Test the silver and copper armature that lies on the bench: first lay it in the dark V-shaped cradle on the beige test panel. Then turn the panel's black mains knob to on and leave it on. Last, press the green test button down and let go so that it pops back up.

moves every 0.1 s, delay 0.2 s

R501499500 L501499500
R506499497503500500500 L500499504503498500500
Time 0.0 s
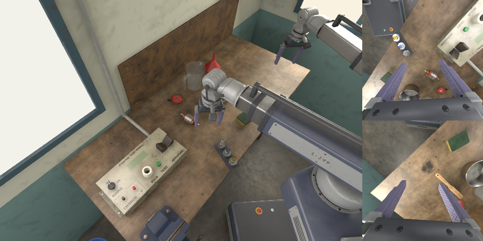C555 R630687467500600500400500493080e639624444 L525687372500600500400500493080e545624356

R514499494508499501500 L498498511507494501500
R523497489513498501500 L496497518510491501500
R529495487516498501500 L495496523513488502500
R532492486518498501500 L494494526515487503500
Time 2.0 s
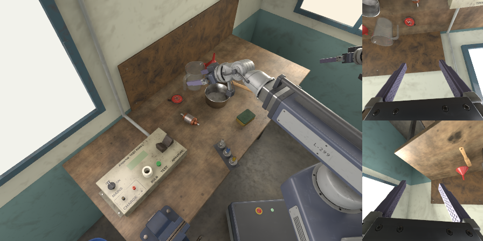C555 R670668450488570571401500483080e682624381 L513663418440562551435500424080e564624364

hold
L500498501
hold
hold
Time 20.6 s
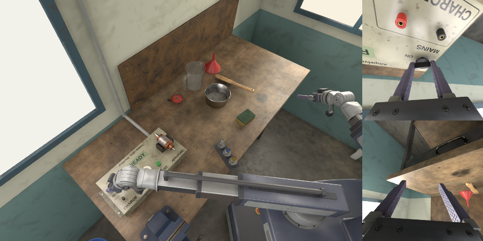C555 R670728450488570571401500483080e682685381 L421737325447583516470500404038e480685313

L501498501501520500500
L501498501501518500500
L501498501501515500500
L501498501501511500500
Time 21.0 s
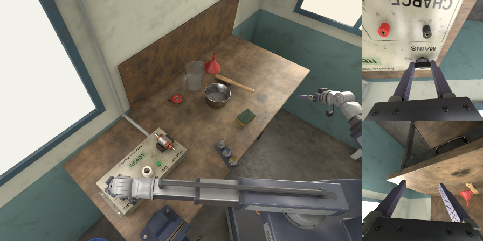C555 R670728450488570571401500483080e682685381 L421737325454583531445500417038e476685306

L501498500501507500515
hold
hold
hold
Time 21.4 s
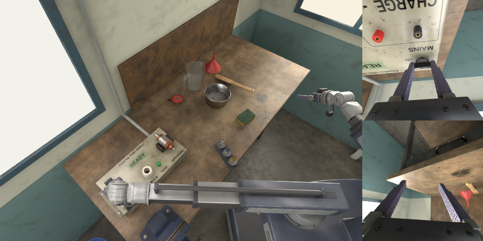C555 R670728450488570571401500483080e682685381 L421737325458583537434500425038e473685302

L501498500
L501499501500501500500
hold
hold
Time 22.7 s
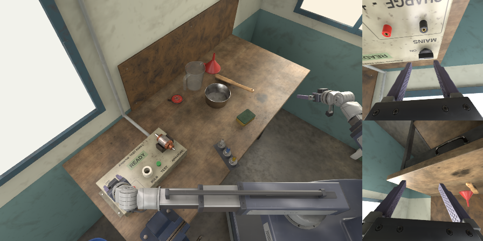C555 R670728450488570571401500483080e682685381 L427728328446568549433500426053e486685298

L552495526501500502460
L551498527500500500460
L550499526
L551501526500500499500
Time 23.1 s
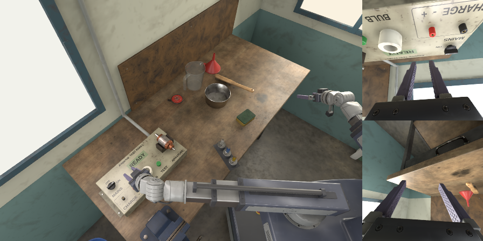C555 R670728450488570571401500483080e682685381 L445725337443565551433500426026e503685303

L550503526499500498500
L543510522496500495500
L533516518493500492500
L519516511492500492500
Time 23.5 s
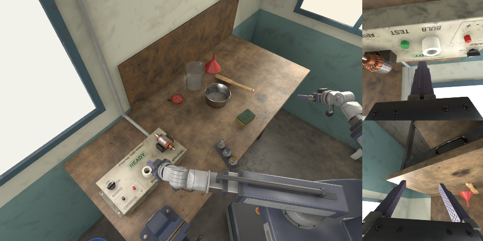C555 R670728450488570571401500483080e682685381 L467727349445568549433500425000e525685314

L508513505494500494500
L503507501496500496500
hold
hold
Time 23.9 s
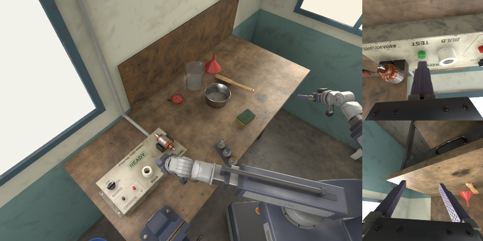C555 R670728450488570571401500483080e682685381 L471733352452576543434500425000e527685319

hold
L500503500499500498500
L499506501497500496500
L499507501496500496500
L500506501496500496500
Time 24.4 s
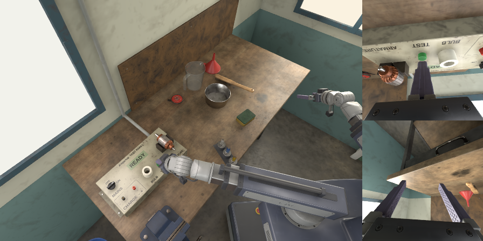C555 R670728450488570571401500483080e682685381 L472734352454578541434500425000e526685320

L501505501497500497500
L501504501498500497500
hold
hold
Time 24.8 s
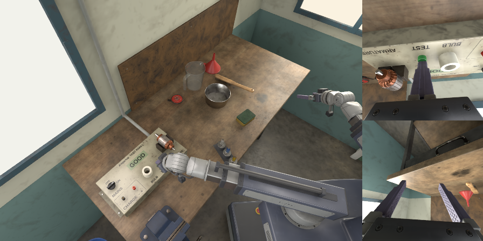C555 R670728450488570571401500483080e682685381 L471736352458582537434500425000e522685322

hold
L501496501502501502500
L501490500505501506500
L501484500508500509500
L501481500509500510540
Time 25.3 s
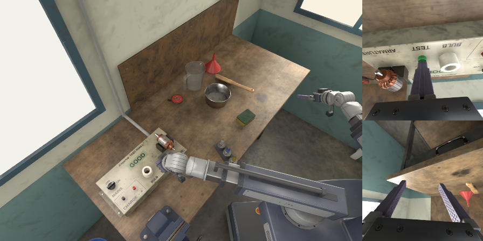C555 R670728450488570571401500483080e682685381 L471736352458582538433500425000e522685322

L502481500508500509540
L501484500507500507540
L501490500504500504540
L500495500502500502540
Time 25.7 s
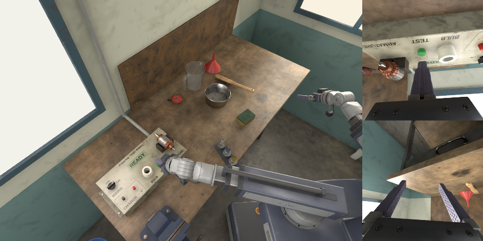C555 R670728450488570571401500483080e682685381 L472730352448572547433500426001e529685317

L500498500500500501540
L500499500500500500540
L501499500500500500540
L501499500500500500534
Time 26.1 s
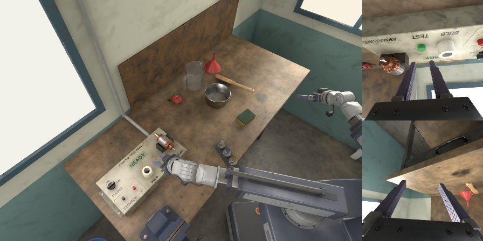C555 R670728450488570571401500483080e682685381 L471727352445568549433500426037e530685316

hold
hold
hold
hold
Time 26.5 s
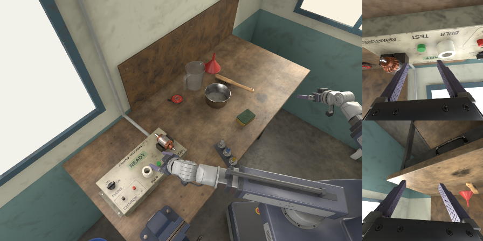C555 R670728450488570571401500483080e682685381 L472727352445568549433500426078e530685316

R500499500 L501498501
R500495500e500495499 L501494501e500495500
R501486500e500487499 L501486500e500487500
R501477500e500479499 L500477500e500479500
R501472500e500476498 L500471500e501476499
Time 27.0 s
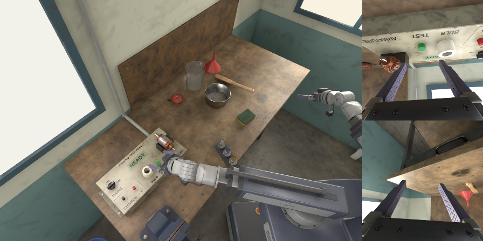C555 R670727450488570571401500483080e682684381 L472726352445568549433500426080e530684316

R501470500e500476497 L500469500e503476498
R501471501e500477497 L501470500e503477498
R501474501e500477500 L501474501e501477500
R500482501e499480502 L501481501e498480502
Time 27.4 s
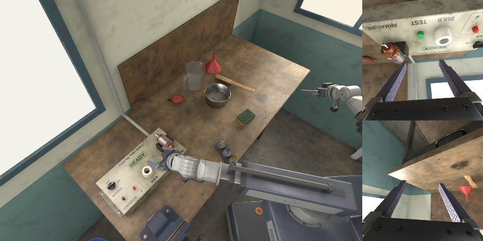C555 R670716450488569572401500483080e682675380 L471716352445567550433500426080e531675316

R500491500
hold
hold
hold
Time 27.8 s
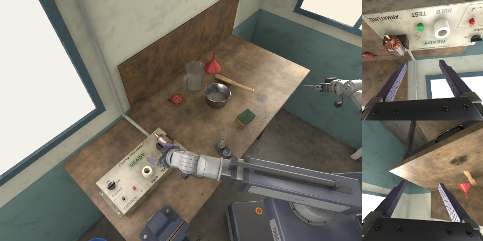C555 R670710450488570571401500483080e682667381 L472710352445568549433500426080e530667316

hold
hold
hold
hold
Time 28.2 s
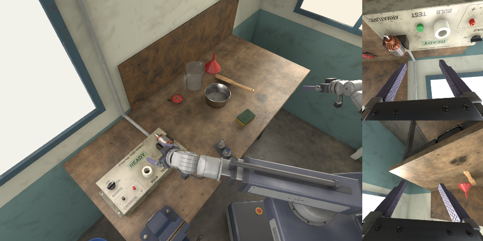C555 R670711450488569571401500483080e682667381 L472710352445568549433500426080e530667316

hold
hold
hold
hold
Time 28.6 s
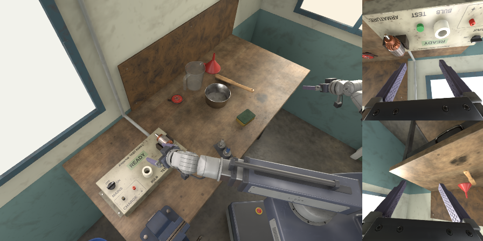C555 R670711450488569571401500483080e682667381 L472710352445568549433500426080e530667316

done
